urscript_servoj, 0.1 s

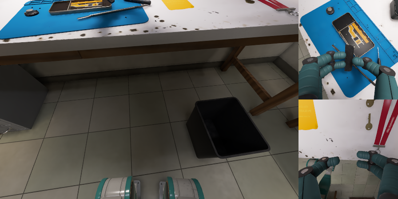R joints 84 67 -41 112 -96 105 -44, 488 -232 838, 1 -2 -100, 25 -97 3, 35, tips 0 -27 129, 12 26 130, -12 26 130. L joints 121 40 -94 104 -98 100 67, 485 107 796, 18 47 -86, 92 -39 -2, 12, tips 0 17 129, 12 -13 131, -12 -13 131. Torso joints 359. Base. Head 0 57. Camera 162 0 866, 54 0 -84, 0 -100 0
servoj([1.4585, 1.1763, -0.7088, 1.9522, -1.6772, 1.8343, -0.7738]) # right
rq_move(184) # right
set_thumb([0.000, -0.027, 0.129]) # right
set_index([0.012, 0.026, 0.130]) # right
set_middle([-0.012, 0.026, 0.130]) # right
servoj([2.1190, 0.6944, -1.6457, 1.8223, -1.7077, 1.7368, 1.1704]) # left
rq_move(230) # left
set_thumb([0.000, 0.017, 0.129]) # left
set_index([0.012, -0.013, 0.131]) # left
set_middle([-0.012, -0.013, 0.131]) # left
set_torso([0.359])
set_base([0.000, 0.000, 0.0000])
set_head([-0.0005, 0.9998])

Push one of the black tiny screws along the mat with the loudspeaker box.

rq_move(183) # right
servoj([2.1057, 0.6606, -1.6515, 1.8035, -1.7209, 1.7295, 1.1794]) # left
rq_move(235) # left
set_thumb([0.000, 0.015, 0.129]) # left
set_index([0.012, -0.012, 0.130]) # left
set_middle([-0.012, -0.012, 0.130]) # left
